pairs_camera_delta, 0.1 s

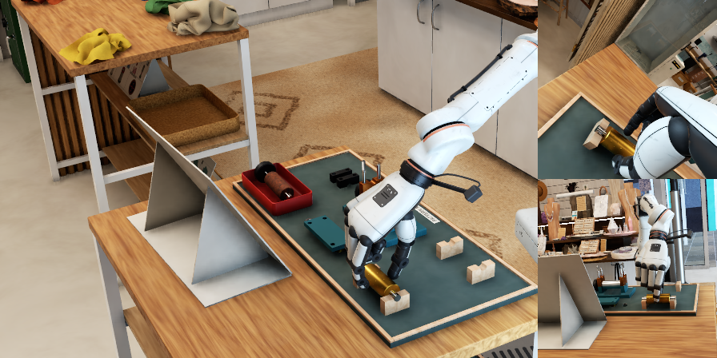R 204 178 1654, 2 83 56, -90 26 -34, 22, tips 21 36 177, 21 99 178, 9 62 105, -14 57 94, -30 55 84. Camera 994, -8 -88 -46

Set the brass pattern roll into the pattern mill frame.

position x=+0 y=+6 z=+4 rotation rx=-0.1 ry=-0.1 rz=+0.2 grip=-7 thumb thumb_x=+0 thumb_y=+5 thumb_z=+0 index index_x=+0 index_y=-5 index_z=+0 middle middle_x=+0 middle_y=+0 middle_z=+0 ring ring_x=+0 ring_y=+0 ring_z=+0 little little_x=+0 little_y=+0 little_z=+0
